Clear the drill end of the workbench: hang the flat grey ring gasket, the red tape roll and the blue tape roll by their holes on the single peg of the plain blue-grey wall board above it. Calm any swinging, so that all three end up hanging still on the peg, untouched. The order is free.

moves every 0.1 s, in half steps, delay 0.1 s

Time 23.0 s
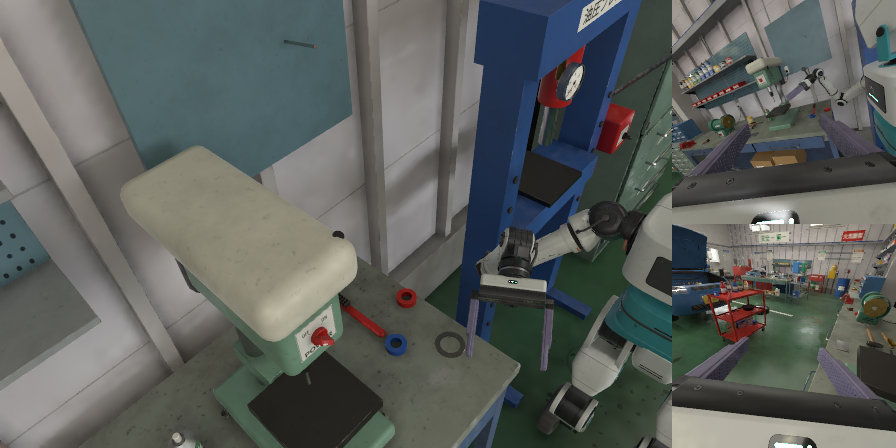C544 R561730383472529409406510532128e584776481 L694709322409507541541523588128e772766334

hold
R500494500 L500494500
R500482500e500482500 L500482500e500482500
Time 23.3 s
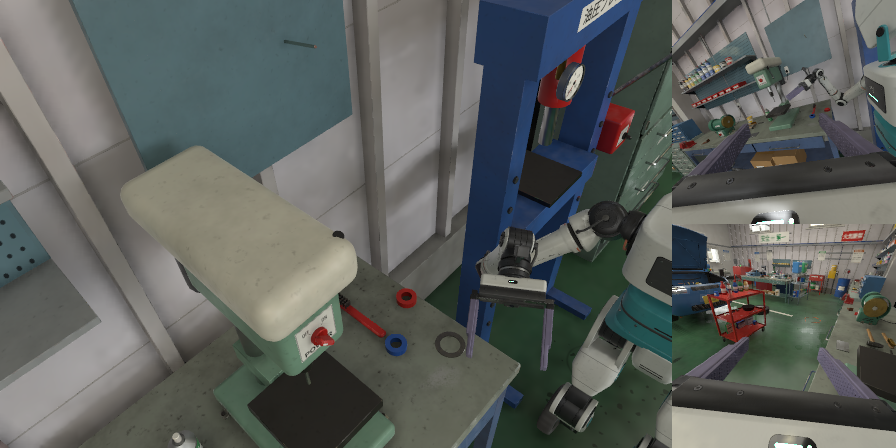C544 R561730383472529409406510532128e584776481 L694708322409507541541523588128e772766334

R500466500e500464500 L500466500e500464500
R500452500e498454500 L500454500e500454500
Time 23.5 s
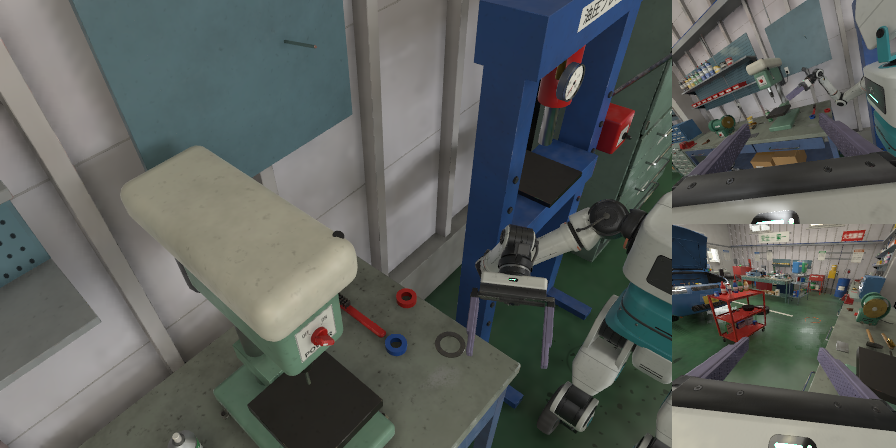C544 R561727383472529409406510532128e583774480 L694705322409507541541523588128e772764334

R500450500e496452497 L500450500e502450498
R500454500e498456498 L500454500e500454498
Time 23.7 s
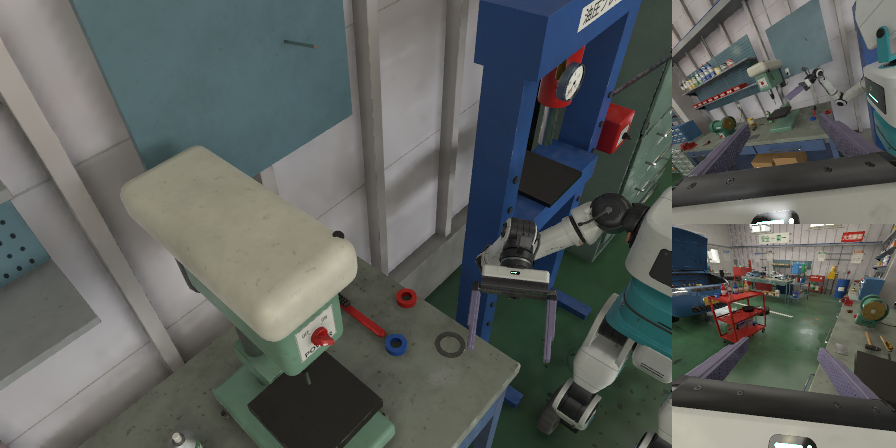C544 R561721383472529409406510532128e583769480 L694700322409507541541523588128e772759333

R500464500e502462502 L500462500e498464502
R500476500e507474505 L500476500e497476504
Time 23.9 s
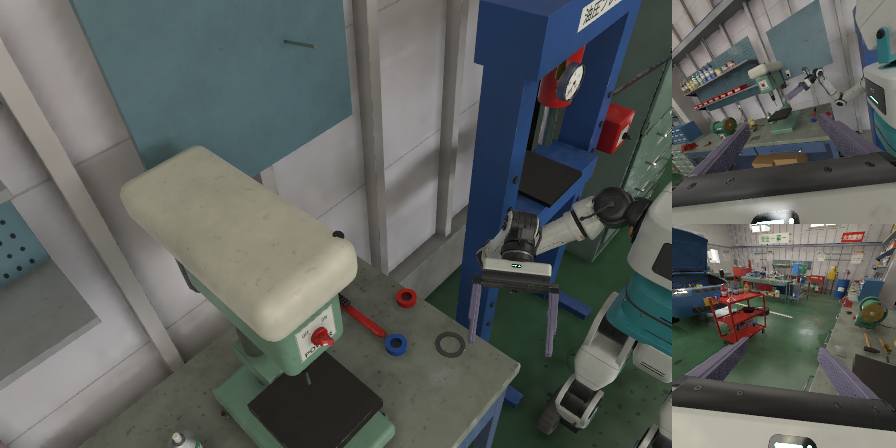C544 R561716383472529409406510532128e583764480 L694695322409507541541523588128e772754333

hold
hold
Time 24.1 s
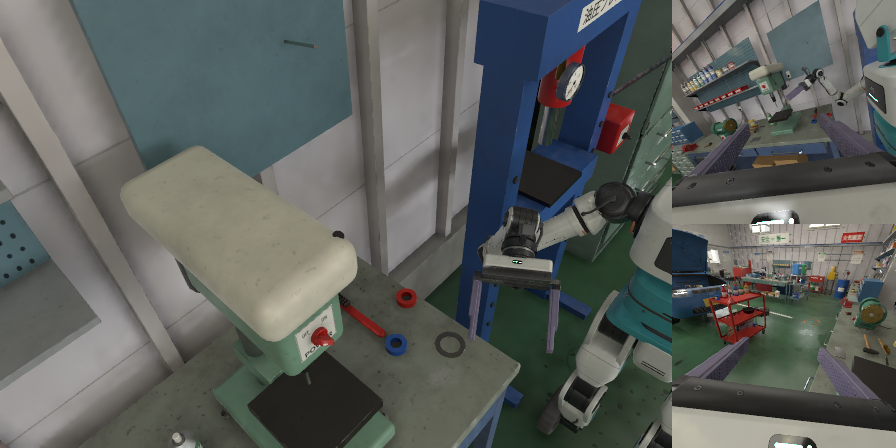C544 R561714383472529409406510532128e584761480 L694693322409507541541523588128e772751334

hold
hold
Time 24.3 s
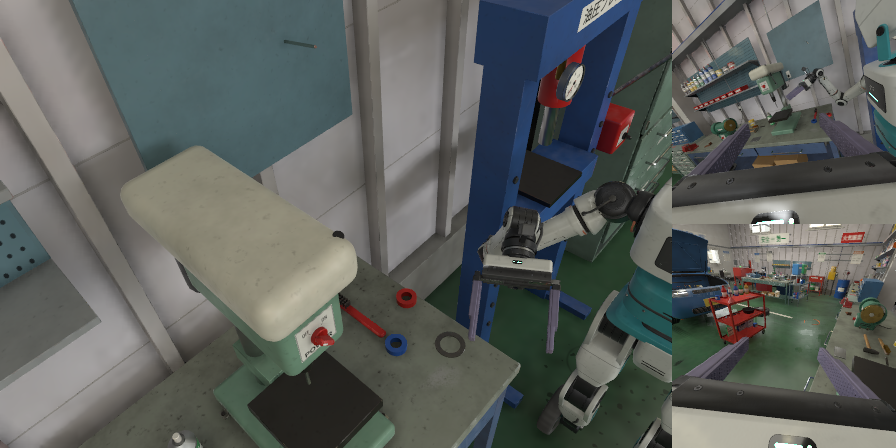C544 R561715383472529409406510532128e584761481 L694693322409507541541523588128e772751334

hold
R489516512503508496460
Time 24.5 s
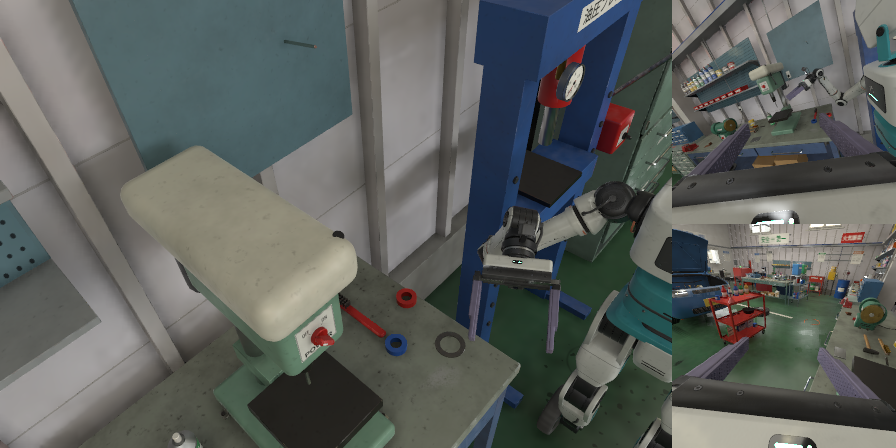C544 R561714383472529409406510532128e584761480 L694693322409507541541523588128e772751334

R477534526506516491460
R468546539509522487460
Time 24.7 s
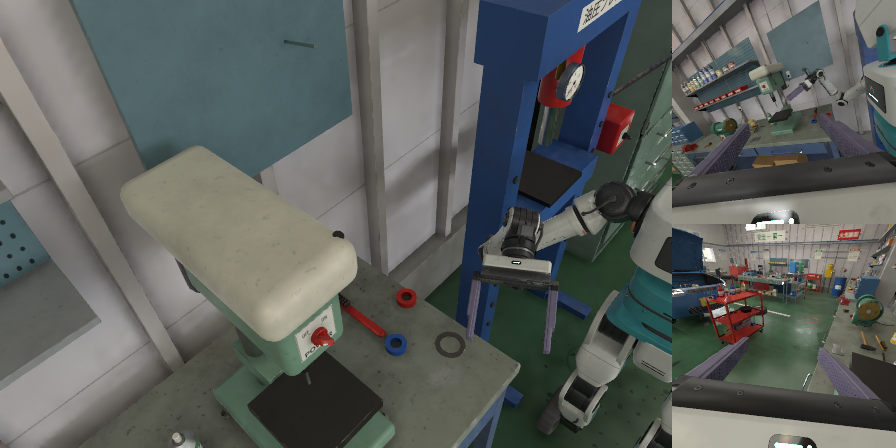C544 R560717385469531410407511536126e584761481 L694693322409507541541523588128e772751334

R463554546511526484471
R462560548511528484500
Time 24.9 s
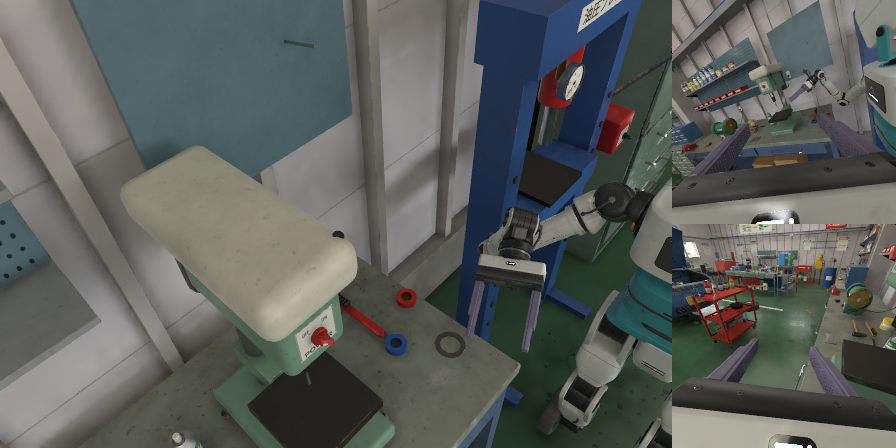C544 R556722389463536414412515545087e585763484 L694693322409507541541523588128e772750334

R462560550513530484500
R462560550513530484500
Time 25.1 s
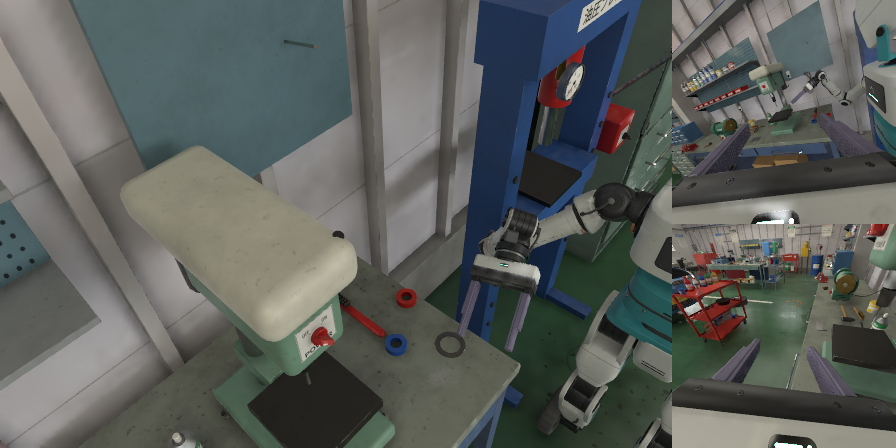C544 R552729395456542421418518555087e586764488 L694693322409507541541523588128e772750334

R462560550511528484500
R462560550511528484500e510510514
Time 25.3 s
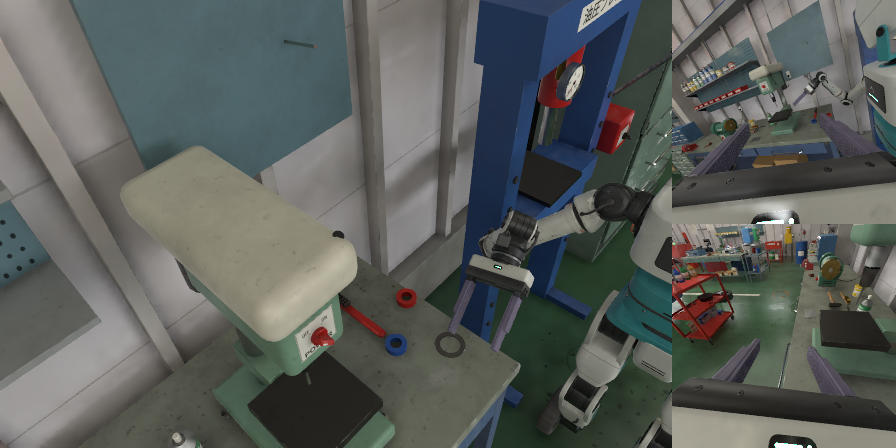C544 R547736400450548428426520564087e587764491 L694693322409507541541523588128e772750334

R462560550513528484500
R464560548513528484500
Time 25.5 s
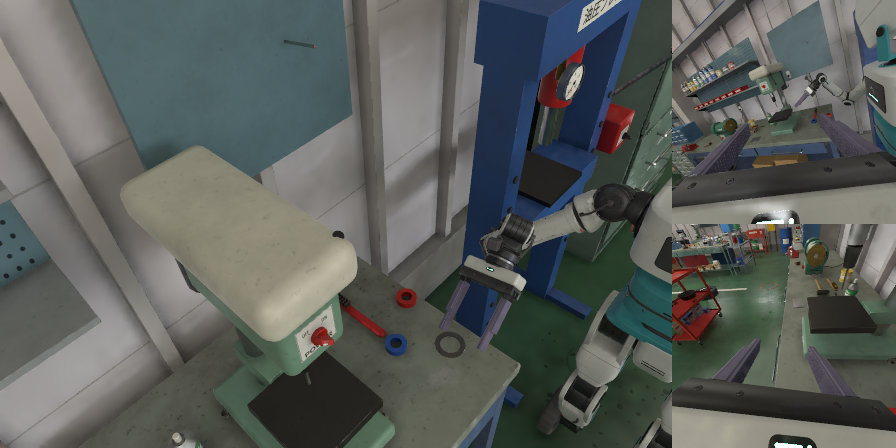C544 R543742406446554436435521573087e588766493 L694693322409507541541523588128e772750334

R464560550511530484500e501492527
R464558550511530484500e497482536
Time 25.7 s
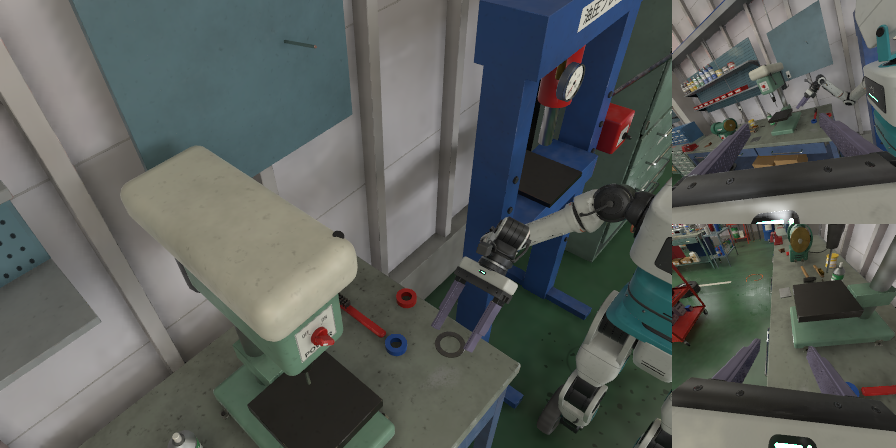C544 R539749411443561444444521580087e589766495 L694693322409507541541523588128e772750334

R465558552513528484500e495476538
R468560551513528484500e494476533
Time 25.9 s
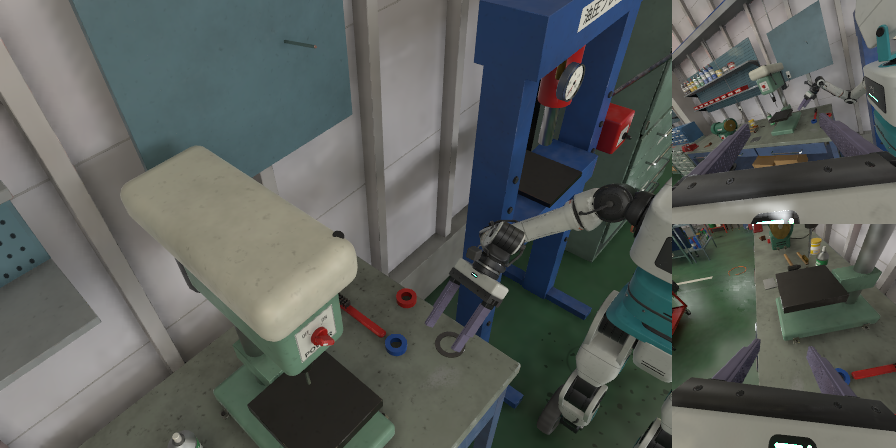C544 R535755417441566453455521587087e588764499 L694693322409507541541523588128e772750334

R468560551511528484500e492474529
R466558550511528484500e493476523
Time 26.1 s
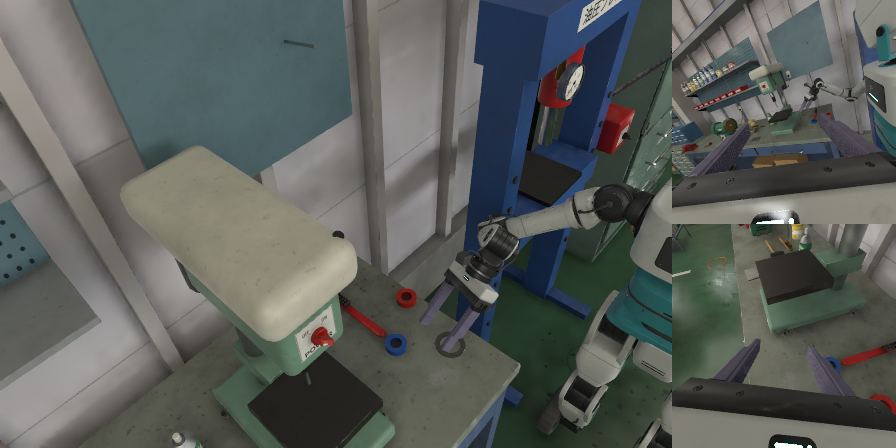C544 R532762422441572463466519592087e588762502 L694693322409507541541523588128e772751334

R468558551511528484500e492474519
R468558551511528484500e491476513
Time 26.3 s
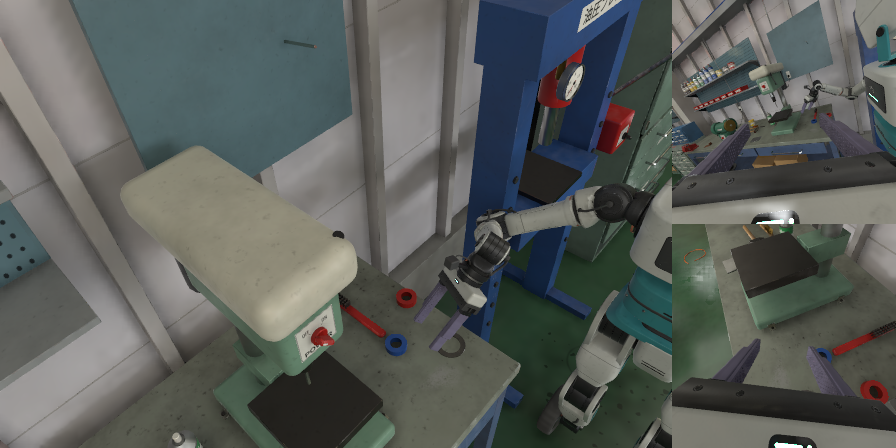C544 R528769428442577473477517596087e587759505 L694693322409507541541523588128e772750334

R468558551511528484500e491484502
R470556549511528484500e490484498
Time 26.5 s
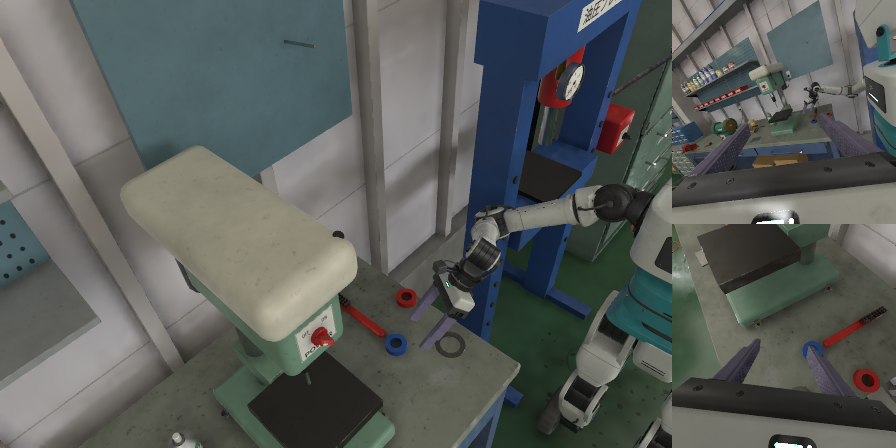C544 R524775434445582482489514598087e586756507 L694693322409507541541523588128e772750334

R472556550511528484500e491486494
R472556550513528486500e492490490
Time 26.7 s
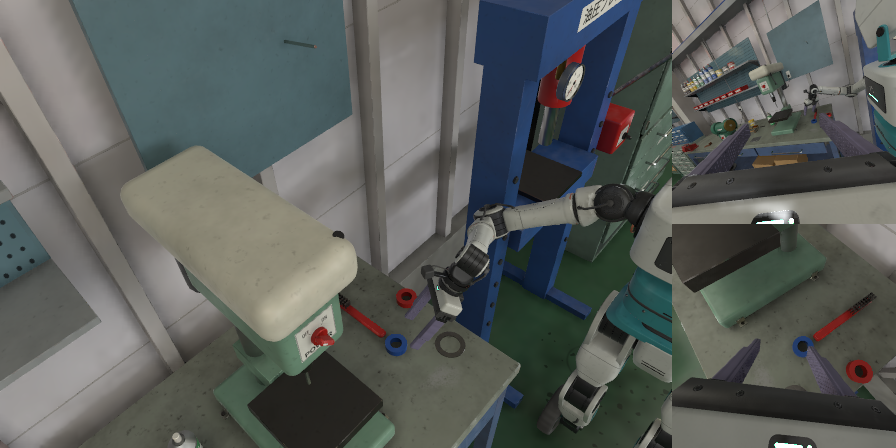C544 R521782439449585492500510600087e585755507 L694693322409507541541523588128e772751334

R472554548511526486500e490488490
R476542538509522487500e490490488
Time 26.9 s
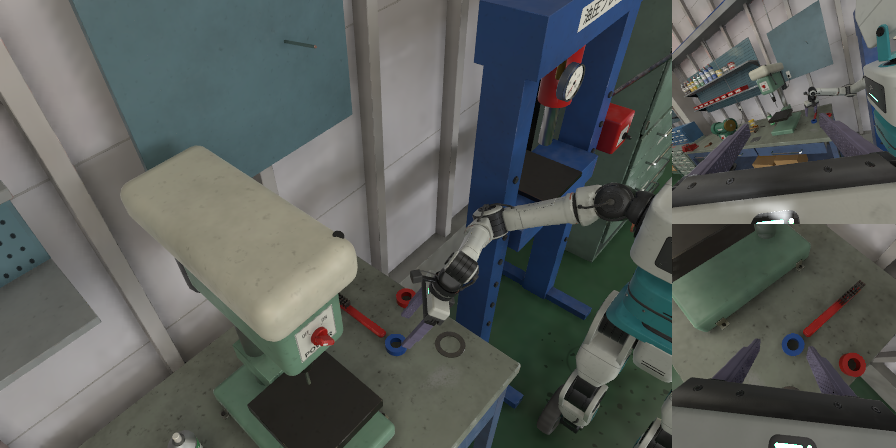C544 R518788445453588501511505599087e584754506 L694693322409507541541523588128e772750334

R485530528506516491500
R493516513503508496500
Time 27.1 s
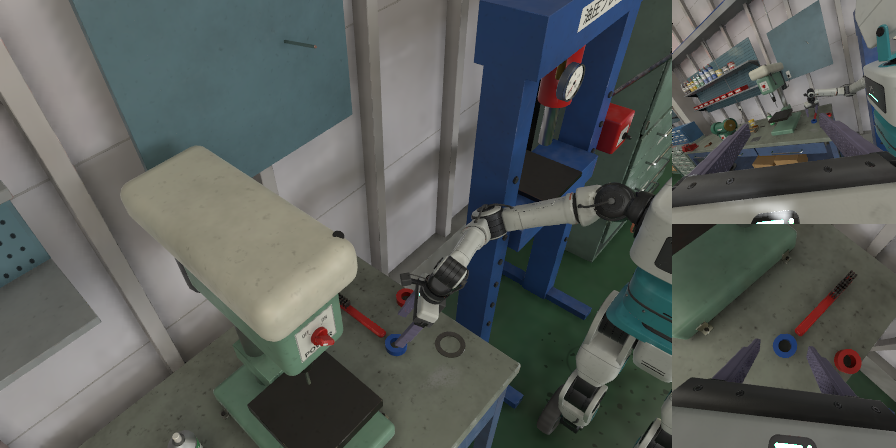C544 R515792449458590507519501598087e583752504 L694693322409507541541523588128e772751334

hold
R500500500
